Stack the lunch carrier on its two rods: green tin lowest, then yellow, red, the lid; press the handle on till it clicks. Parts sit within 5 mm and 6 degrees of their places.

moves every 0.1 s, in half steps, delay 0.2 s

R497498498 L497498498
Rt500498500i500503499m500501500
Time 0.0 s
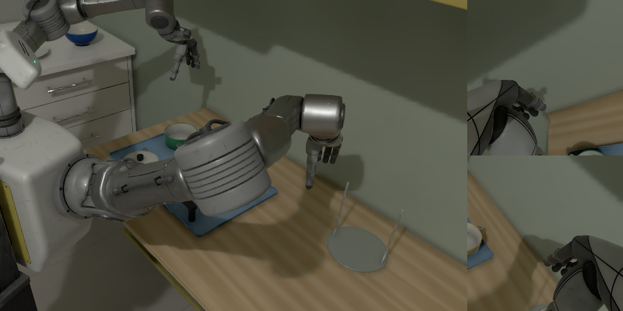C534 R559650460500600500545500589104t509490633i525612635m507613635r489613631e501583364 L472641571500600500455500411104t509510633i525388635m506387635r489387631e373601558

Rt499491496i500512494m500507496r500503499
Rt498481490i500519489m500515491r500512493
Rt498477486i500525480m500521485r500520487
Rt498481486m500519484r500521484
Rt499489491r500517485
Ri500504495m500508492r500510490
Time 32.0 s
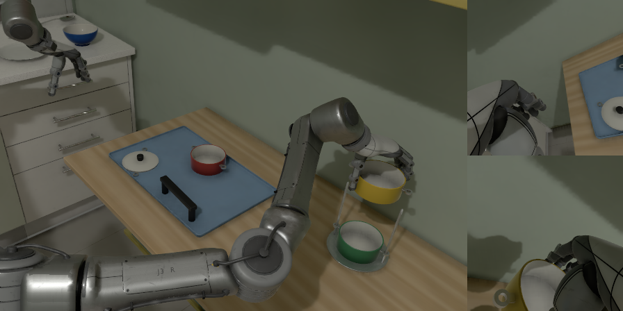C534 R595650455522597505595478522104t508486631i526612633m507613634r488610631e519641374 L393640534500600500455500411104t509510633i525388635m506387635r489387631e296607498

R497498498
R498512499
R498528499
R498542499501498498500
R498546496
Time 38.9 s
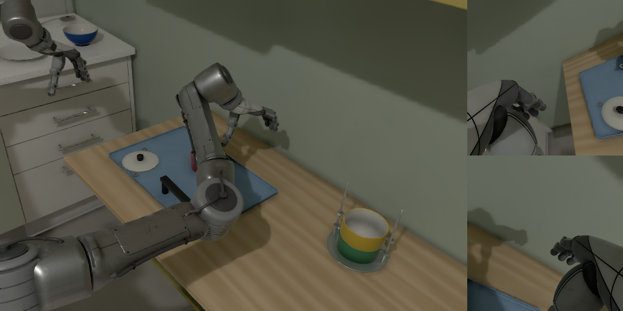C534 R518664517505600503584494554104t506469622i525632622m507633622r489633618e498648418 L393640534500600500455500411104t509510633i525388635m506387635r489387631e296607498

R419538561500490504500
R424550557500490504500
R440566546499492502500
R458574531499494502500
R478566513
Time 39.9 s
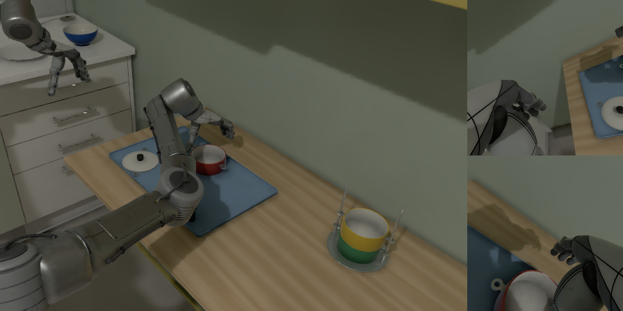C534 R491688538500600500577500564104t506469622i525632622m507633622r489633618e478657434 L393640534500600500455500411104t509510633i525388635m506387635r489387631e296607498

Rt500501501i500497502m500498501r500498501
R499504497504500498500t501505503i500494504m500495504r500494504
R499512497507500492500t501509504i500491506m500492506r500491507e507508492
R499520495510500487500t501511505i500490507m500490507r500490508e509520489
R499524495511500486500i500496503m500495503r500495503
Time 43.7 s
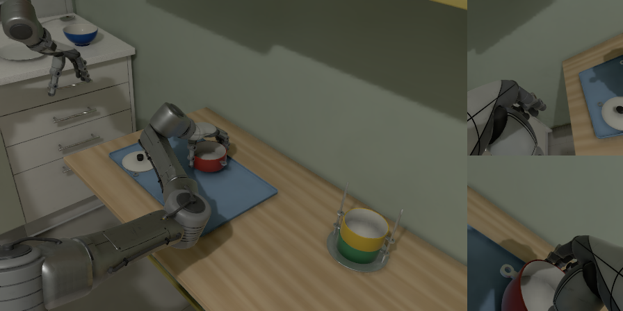C534 R493693537517598514575478562104t508483631i526612634m506612635r488609631e484666427 L393641534500600500455500411104t509510633i525388635m506387635r489387631e296607498

R579442433500498500500e559476444
R582448432500498500500e554480441
R582450432e549478441
R580450431500498500500e547474440
R581452430
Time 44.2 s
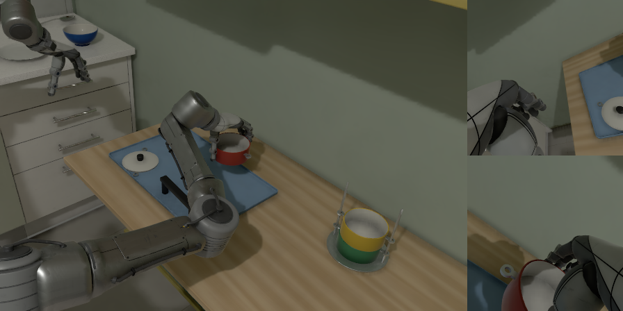C534 R511677522517598514574478563104t508483631i526612634m506612635r488609631e499659414 L393640534500600500455500411104t509510633i525388635m506387635r489387631e296607498

R581452430500498500500
R583450431
R580452431497498501500
R580452431498498499500
R580450431500498500500e524468444
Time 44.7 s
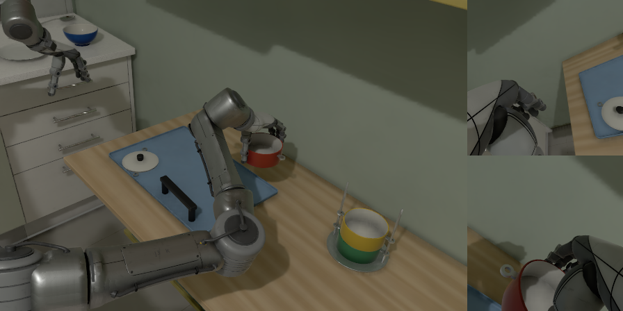C534 R532665505516598515573478565104t508483631i526612634m506612635r488609631e511653397 L393640534500600500455500411104t509510633i525388635m506387635r489387631e296607498

R581452430e521468445
R581456430500498500500e517470447
R584464429
R585470427
R586478425501498498500
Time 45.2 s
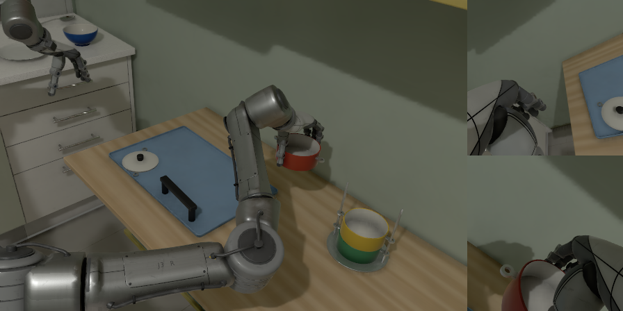C534 R551655489516598515572479566104t508483631i526612634m506612635r488609631e517645381 L393640534500600500455500411104t509510633i525388635m506387635r489387631e296607498

R585484427
R586492425500498500500
R586494425500498500500
R581498430
R574498434
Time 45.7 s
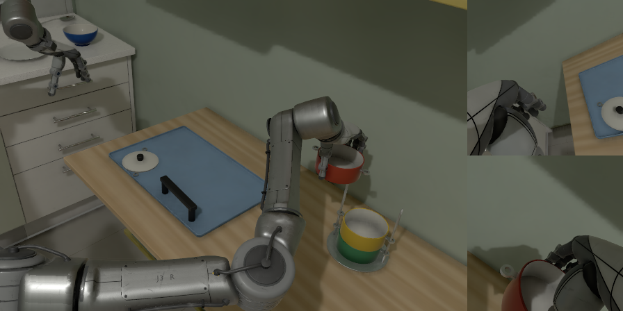C534 R576649469515598515570478568104t508483631i526612634m506612635r488609631e520641368 L393640534500600500455500411104t509510633i525388635m506387635r489387631e296607498

R556498449499500497500e500490493
R537496466e500490500
R515496483e500496504
R502496492500500500500e500498504
R497494498e499500509
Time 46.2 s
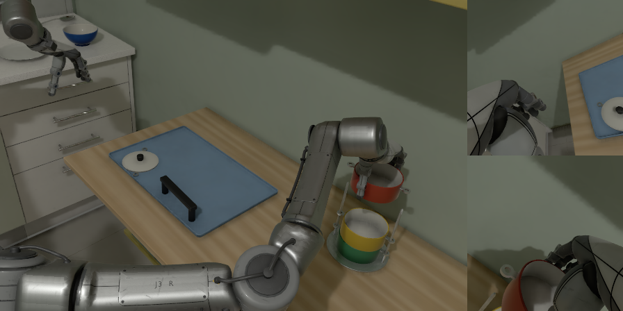C534 R594650455515598515569478569104t508483631i526612634m506612635r488609631e520638362 L393640534500600500455500411104t509510633i525388635m506387635r489387631e296607498

hold
hold
hold
hold
R494496499
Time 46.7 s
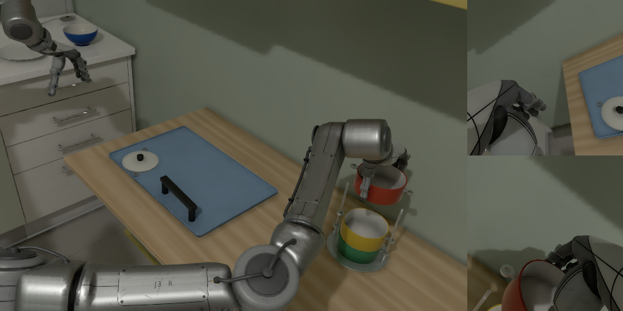C534 R595650454515598515569478569104t508483631i526612634m506612635r488609631e520638362 L393640534500600500455500411104t509510633i525388635m506387635r489387631e296607498

R493494500
hold
hold
hold
R496512500
R496530500
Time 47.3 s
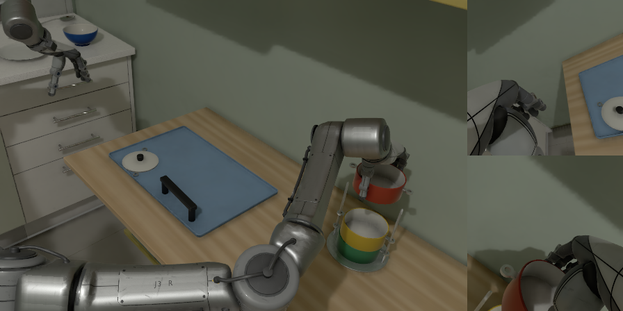C534 R594650454515598515569479569104t508483631i526612634m506612635r488609631e520638362 L393640534500600500455500411104t509510633i525388635m506387635r489387631e296607498

R497544498
R498546499
R497540498
R496528500
R496520500
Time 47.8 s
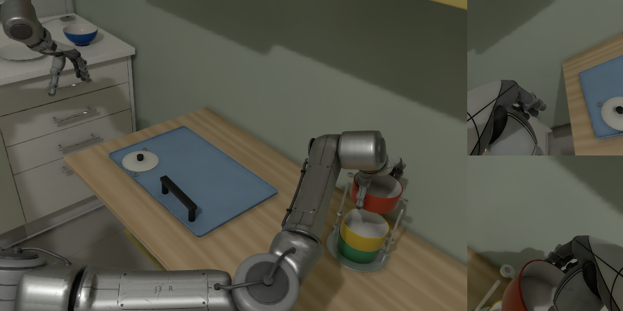C534 R594658454515598515569479569104t508483631i526612634m506612635r488609631e520642360 L393640534500600500455500411104t509510633i525388635m506387635r489387631e296607498

R497516498
R497508498
hold
hold
R497512498
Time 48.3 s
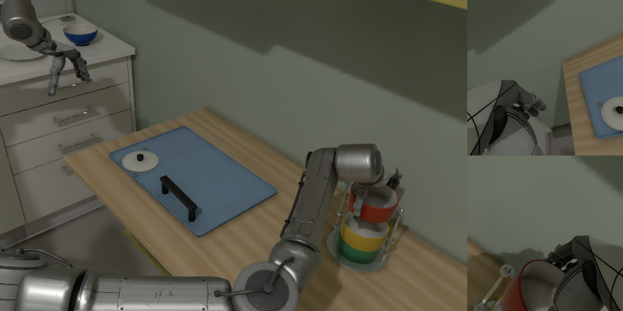C534 R594664454515598515569479569104t508483631i526612634m506612635r488609631e520645358 L393640534500600500455500411104t509510633i525388635m506387635r489387631e296607498

R497530498
R497548498
R496552500
R496542500
R497522498
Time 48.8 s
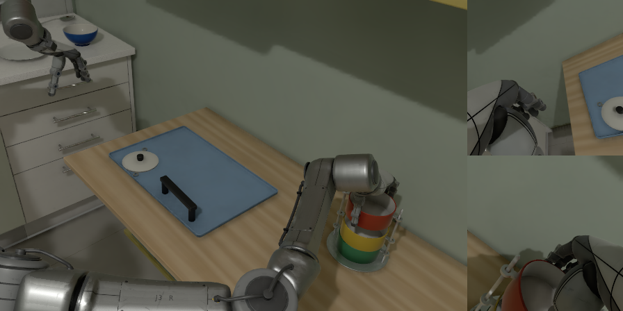C534 R594672454515598515569479569104t508483631i526612634m506612635r488609631e520647357 L393640534500600500455500411104t509510633i525388635m506387635r489387631e296607498

R497506498
hold
R498498499500498500500
R498498499
hold
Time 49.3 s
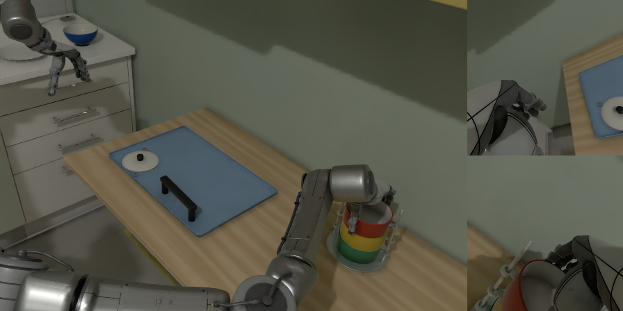C534 R594677454516598515569478569104t508483631i526612634m506612635r488609631e520651357 L393640534500600500455500411104t509510633i525388635m506387635r489387631e296607498

Rt503523506i499489502m500488501r501490501
Rt501507503i500496501m500496501r500496501
R497496498t500499500i500501500m500501500r500501500
R497490498
R497480498t500501500
R498458499t500502500i500500501m500501500r500500501
R497440498t500499499i500501501m500503499r500503500
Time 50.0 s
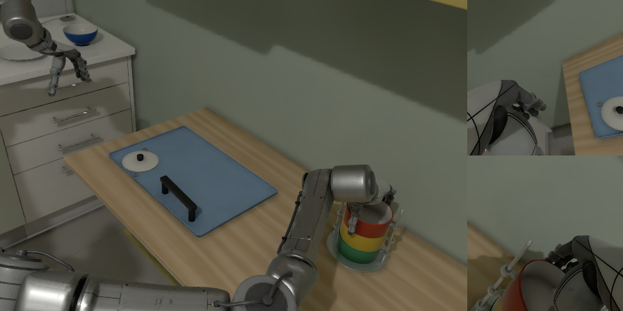C534 R594677454515598515569478569104t507479629i526615633m506614635r488612631e520651357 L393640534500600500455500411104t509510633i525388635m506387635r489387631e296607498

R496442500t500496497i500506498m500506497r500508497
R496456500t499494497i499509495m500508495r501510495
R497476501t500498498i499508495r501508495e499484509
Rt500501500i499505496e500490507
Rt500503501i500503497
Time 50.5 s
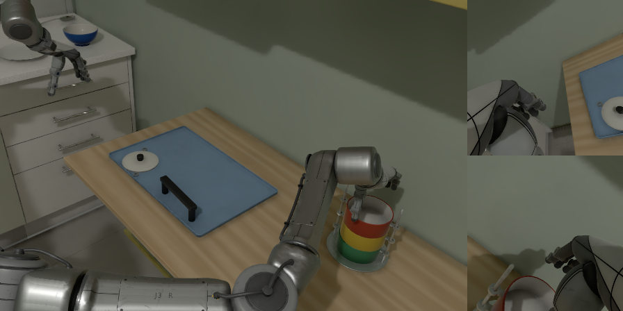C534 R594665454515598516569478569104t507476626i525619632m506621631r488621627e520646358 L393640534500600500455500411104t509510633i525388635m506387635r489387631e296607498

R497496498t500503501
R497492498t500501500i500494503m500498501r500499501
R496478500t500504502i500490506m500494504r500496503
R489460503500498500500t501507504i500487505m500491505r500492505
R463446515500488500500t501510506i500488503m500490505r500490505
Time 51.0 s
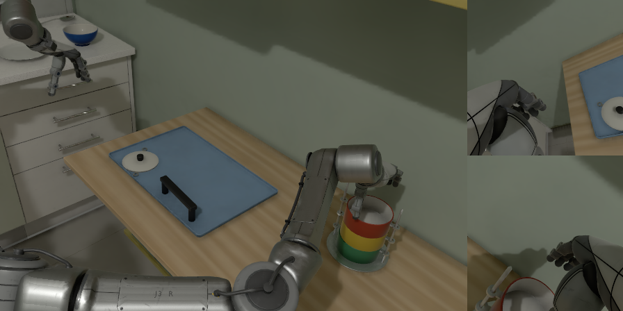C534 R594664454515598515569478569104t508479627i525619631m506622630r489623626e520644358 L393640534500600500455500411104t509510633i525388635m506387635r489387631e297607498

R436446529499476502500t501506503i500490501m500489502r500489503
R412464543496468502500t500500499i500491500m500489501r500489501
R399486552496462502500t500500499i500491500m500489500r500490500
R395504556496460502500t500498499i500491500m500490500r500490500
R396512554498460503500t500496498i500490500m500490500r500490500
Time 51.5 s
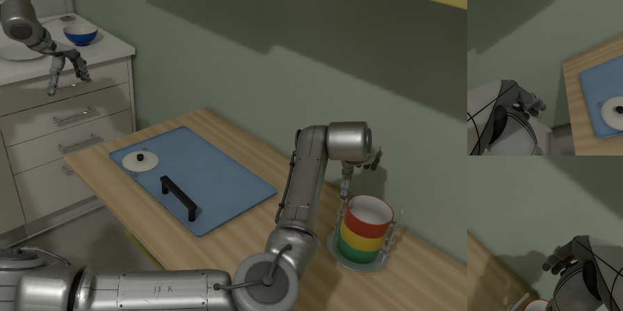C534 R580654461512598516556480581100t508486631i525600635m506605635r489606631e520640360 L393640534500600500455500411104t509510633i525388635m506387635r489387631e296607498

R394516553498460503500i500490500m500490500r500489500
R394518553496460502500i500489500m500489500r500489500
R393520555496460502500i500495500m500489500r500490500e495514539
R393522555496460502500i500495500m500494500r500490500e495510544
R394522553496460502500t499490495i500496500m500495500r500495500e493516551
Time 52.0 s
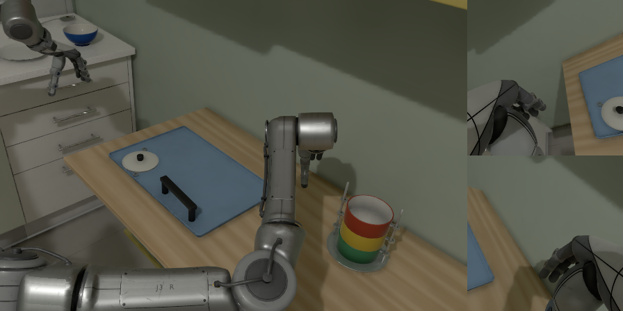C534 R554658476505599516525483595087t508482629i525584636m506588635r489589631e520643364 L393640534500600500455500411104t509510633i525388635m506387635r489387631e297607498

R394522553495460501500t498490496r500496500e489522561
R396518554496460500500t499508503i500491499m500494499e487516565
R396518554497460501500t501504500i501500500m501498500
R396518554497460501500t501506501i500502500
R396518554496460500500
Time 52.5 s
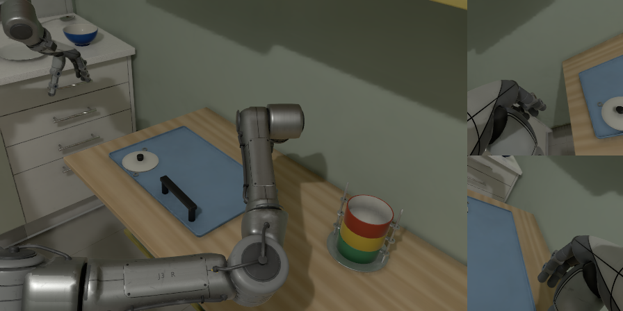C534 R527664490499599512490488599081t508480629i525576635m506579635r489580631e518647376 L393641534500600500455500411104t509510633i525388635m506387635r489387631e297607498

R397520553496460500500t500501500
R396520554496462500500
R395520552497462498500
R394518553498462499500t498502501i500493499m499497499
R397520553498460499500t498514505i499486497m499493498
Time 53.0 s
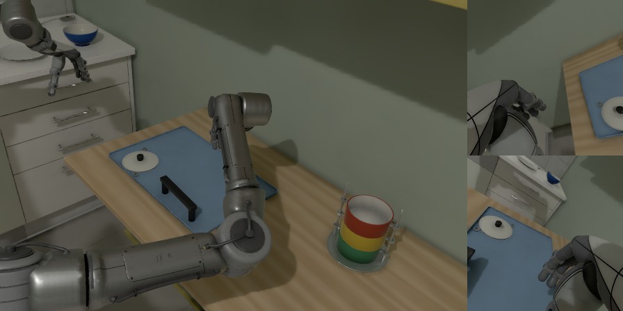C534 R500670504496600507456492589081t508482630i525579635m507579635r489580631e512650394 L393640534500600500455500411104t509510633i525388635m506387635r489387631e297607498

R397520553497460498500t500497498i500502500m500501500
R397518553498462496500t500497498e439492587
R395518552498462496500t500498499e432488587
R395520552499462497500t501506503
R395522552499462497500t501509504
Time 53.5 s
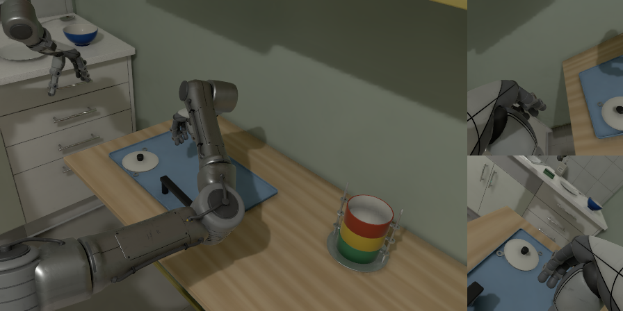C534 R474675518497600503428495569079t508483629i525578635m507579635r489580631e500651415 L393640534500600500455500411104t509510633i525388635m506387635r489387631e296607498

R397524553499462497500t501510502
R400528550498462496500t502511501
R405536546499464497500
R419542538500470496500t501507500
R447544522500482496500t501508500
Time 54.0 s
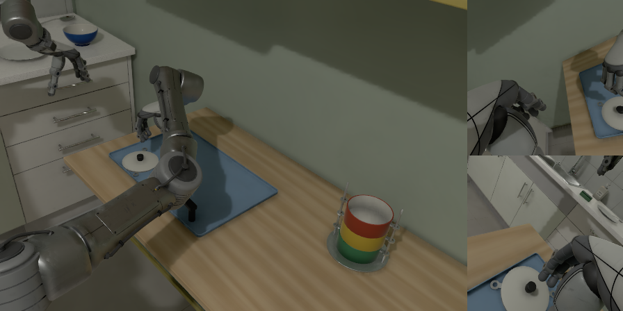C534 R447682532498600500408498540065t510498634i525579635m507580635r489580631e477647437 L393640534500600500455500411104t509510633i525388635m506387635r489387631e296607498

R477538507501492498500t502510500
R497522498t502510500
Rt502510500
hold
Rt501506500
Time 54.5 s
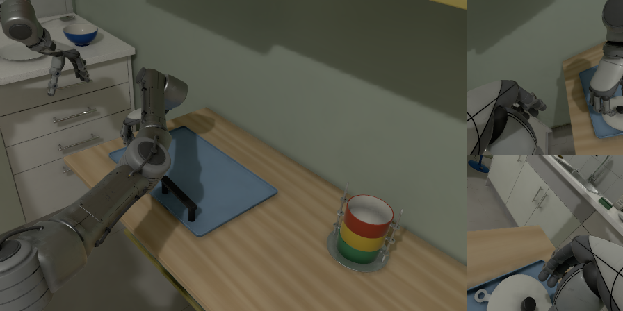C534 R438692537500600500404500528052t512512634i525580635m507580635r489580631e458646446 L393640534500600500455500411104t509510633i525388635m506387635r489387631e297607498

Rt501505500
R501498494t500503500i500499500
R501508494t500508500i500496500m500497500r500496500
R501524494t500502500i500498500r500497500
R500536493t501504500i500496500m500495500r500495500
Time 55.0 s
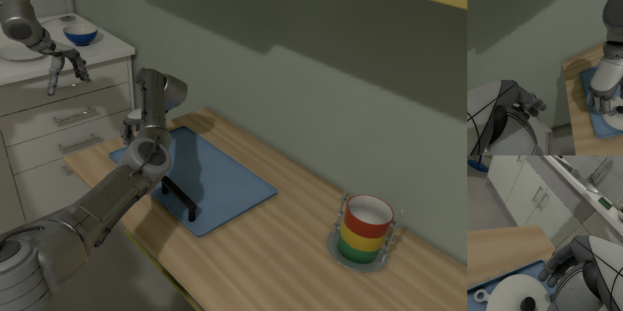C534 R438692537500600500404500529043t514520634i525579635m507580635r489580631e458646446 L392640534500600500455500411104t509510633i525388635m506387635r489387631e296607498

R500538493t500503500i500496500m500495500r500495500
R500530493i500496500m500495500r500495500
R501514494t500503500i500496500m500495500r500495500
Rt501503500i500496500m500495500r500495500
R500496493t501503500i500496500m500495500r500495500
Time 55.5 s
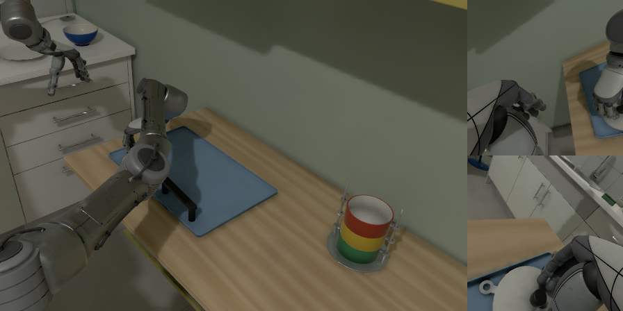C534 R438700537500600500404500529030t515526634i525573635m507572635r489572631e458650446 L393641534500600500455500411104t509510633i525388635m506387635r489387631e296607498

Rt501504500i500496500m500495500r500495500
Ri500496500m500495500r500495500
Rt501504500i500496500m500495500r500495500
Rt501504500i500496500m500495500r500495500
Rt500499500i500496500m500495500r500495500
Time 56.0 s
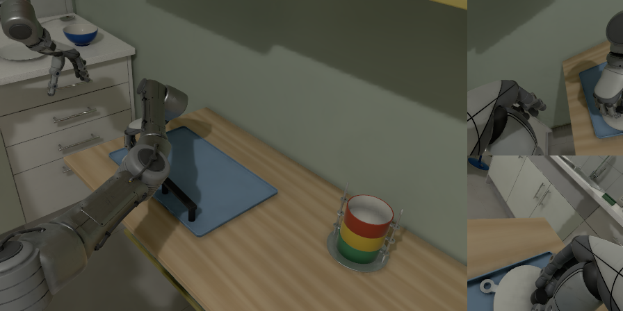C534 R438700537500600500404500529018t515531634i525566635m507564635r489564631e458650446 L393640534500600500455500411104t509510633i525388635m506387635r489387631e296607498

Rt500503499i500499499m500499499r500497500
Rt501511497i499496498m500499498
Rt502518495i499494497m500498498
Rt501517495i499492497m500495498
Rt501513497i499492498
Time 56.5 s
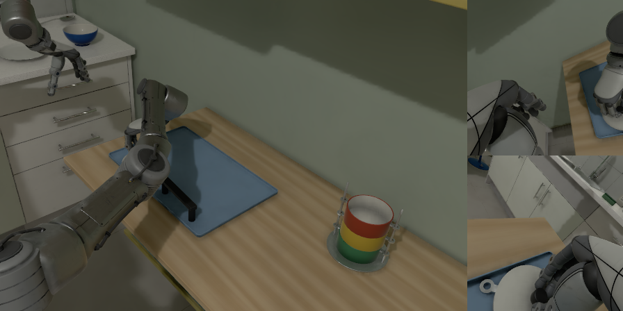C534 R438700537500600500404500529015t516533634i525564635m507562635r489559631e458650446 L393641534500600500455500411104t509510633i525388635m506387635r489387631e296607498

Rt500509498i499493498m499496498
R502498489t500509497
R503498488t500510497i499494498
Rt500510497m500497499
Rt500510497
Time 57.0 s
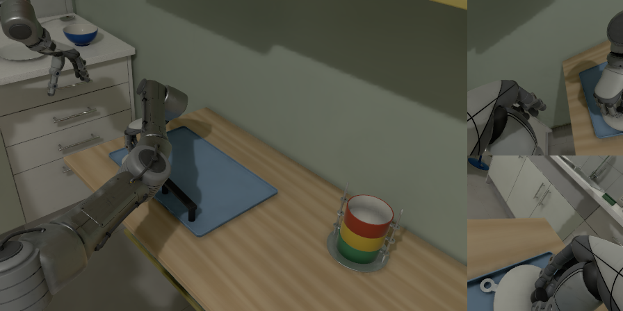C534 R438700537500600500404500529014t516533634i525564635m506562635r489559631e458651446 L392640534500600500455500411104t509510633i525388635m506387635r489387631e296607498

Rt500510497
Rt500510498
R501490494t500510498
R501474494t500510498
R512452488500504500500t500510497e516476496
R532434477500512500500t500510497e554480476
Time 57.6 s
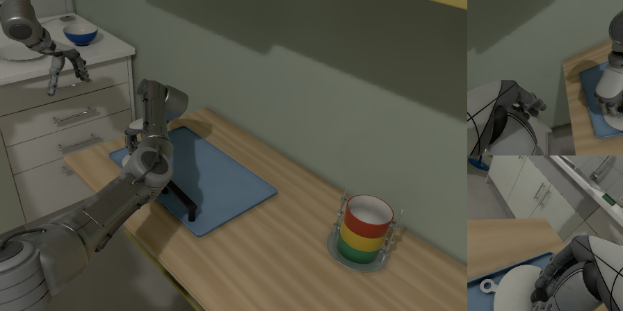C534 R439699536500600500404500529014t516533634i525564635m506562635r489559631e460651445 L392641534500600500455500411104t509510633i525388635m506387635r489387631e296607498

R559428463500524500500t500512497i499493498m500496499
R580436452500532500500t500514496i499492497m500495498
R590448446502536501500t500515496i499491497
R594458447501538503500t500515496
R594464447499540502500t501516496i498489497m500494498r500498500
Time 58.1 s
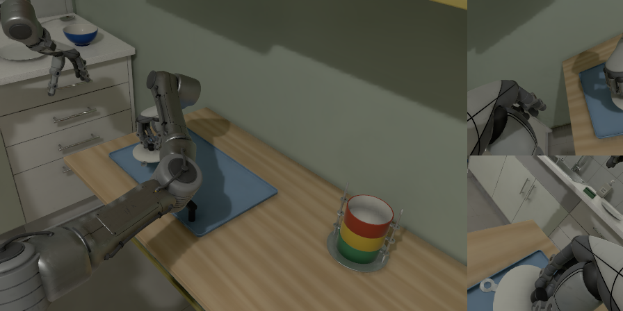C534 R452684529501600500411500545013t516534634i525565635m506562635r489559631e477649437 L393640534500600500455500411104t509510633i525388635m506387635r489387631e297607498

R595466445499540502500t500516495
R595468445500540500500t500516495
R597466446500540500500t500516495e557488431
R597466446500538500500t500516495e549486436
R596466448500538500500t500516495e543486435
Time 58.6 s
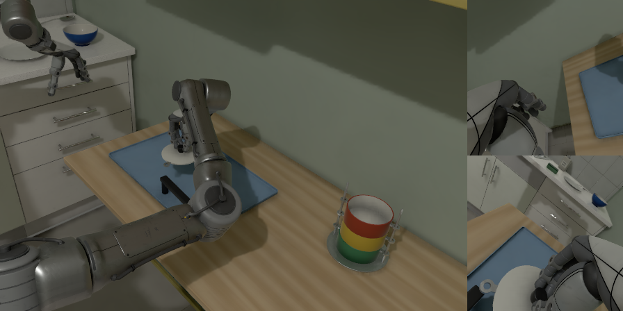C534 R476675516500600501433499574013t516534634i525564636m507562636r489557631e498650417 L393640534500600500455500411104t509510633i525388635m506387635r489387631e296607498

R594468447500540500500t500516495e538486439
R594466447498540499500t500516495e533482440
R594466447500540500500t500516495e529482447
R594468447500538500500t500516495e525482445
R594466447500538500500t500516495
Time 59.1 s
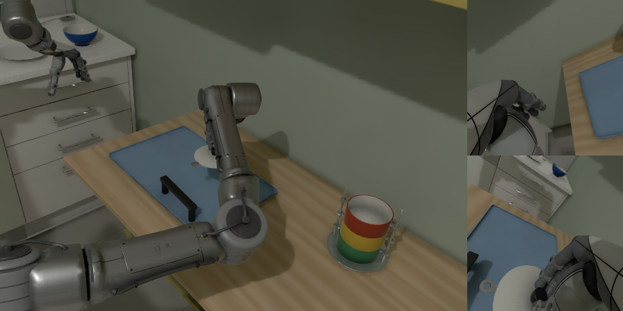C534 R501667502500600501463499593013t516534634i525564636m507562636r489557631e510646399 L393640534500600500455500411104t509510633i525388635m506387635r489387631e296607498

R594466447500540500500t500516495
R593466448500540500500t500516495
R593468448498540499500t500516495
R593466448498540499500t500516495
R593466448499540497500t500516495
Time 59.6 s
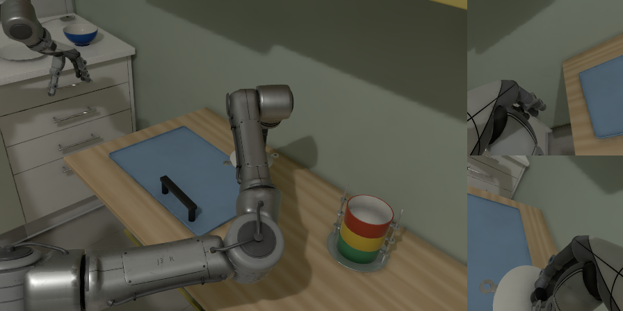C534 R526659489500600501497499600013t516534634i525564636m507562636r489557631e516642384 L393640534500600500455500411104t509510633i525388635m506387635r489387631e296607498

R593466446501538498500t500516495
R593470446501538498500t500516495
R593474448500540500500t500516495
R593480448498540499500t500516495e501480491
R593484448499540497500t500516495e501480491
